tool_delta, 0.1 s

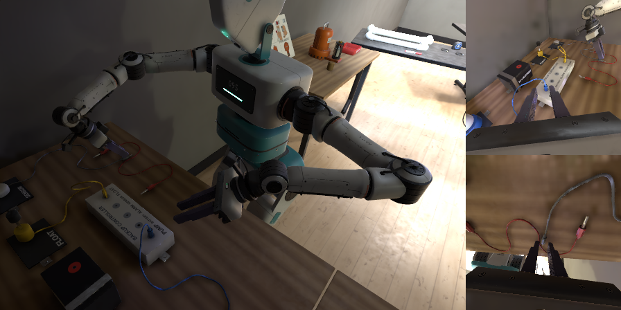R -377 726 869, 42 83 38, -68 1 73, 22. L -90 584 475, -82 57 3, 4 0 100, 32. Base. Camera 762, 4 63 77, 100 -7 0

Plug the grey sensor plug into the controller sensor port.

R507501511500499501500 L500500500500500500500 B500500500
